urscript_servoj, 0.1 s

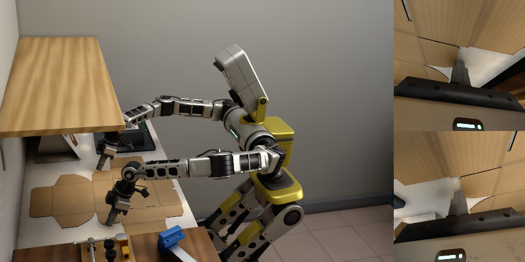R joints 93 18 -92 59 78 -74 43, 648 -124 816, 37 -1 -93, 1 100 -1, 0. L joints 108 30 -123 61 105 -58 27, 651 259 816, 37 0 -93, 1 100 1, 0. Torso joints 239. Base. Camera 784 1537 1779, -28 -86 -43, -96 28 7
servoj([1.6231, 0.3114, -1.6093, 1.0224, 1.3611, -1.2988, 0.7584]) # right
rq_move(255) # right
servoj([1.8776, 0.5213, -2.1432, 1.0625, 1.8325, -1.0117, 0.4759]) # left
rq_move(255) # left
set_torso([0.239])
set_base([0.000, 0.000, 0.0000])

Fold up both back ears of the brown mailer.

servoj([1.6201, 0.3382, -1.5808, 1.0340, 1.3847, -1.2847, 0.7477]) # right
servoj([1.8751, 0.5366, -2.1148, 1.0626, 1.8565, -1.0074, 0.4637]) # left
set_base([0.000, 0.000, -0.0001])
